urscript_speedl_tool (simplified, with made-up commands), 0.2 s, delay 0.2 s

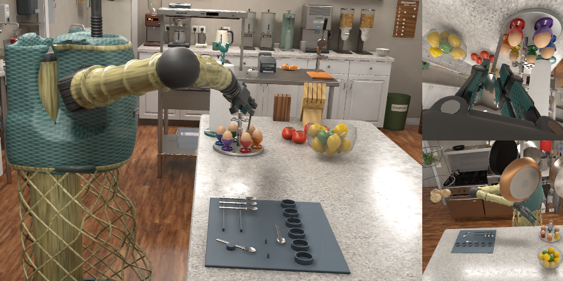R 164 440 2005, 47 57 67, -81 -1 58, 21. Base. Camera 665, 1 28 96, 100 -4 0

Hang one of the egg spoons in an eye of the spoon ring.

speedl(in_tool([-0.105, 0.130, 0.103, -0.61, -0.34, -0.30]), a=5)
rq_move(227)
set_base([0.000, 0.000, 0.00])
